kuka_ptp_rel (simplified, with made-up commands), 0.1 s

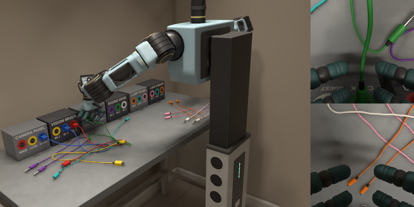R joints 28 95 -51 127 80 -69 -69, 332 -368 140, 0 0 -100, -26 97 0, 24, tips 19 -20 109, 19 20 109, -19 20 109, -19 -20 109. L joints 47 41 -60 81 58 -83 -57, 515 252 55, 2 0 -100, 1 100 1, 28, tips 19 21 109, 19 -22 109, -19 -21 109, -19 21 109. Torso joints 834. Base. Camera -644 1100 641, 62 -71 -33, -77 -64 -4

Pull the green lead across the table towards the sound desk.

R: GRIP(24.0)
L: PTP_REL {A1 -0.23, A2 1.46, A3 0.46, A4 2.92, A5 0.47, A6 -1.12, A7 1.18}
L: GRIP(24.6)
SET_base({forward -0.3, left 0.0, turn_left 0.03})
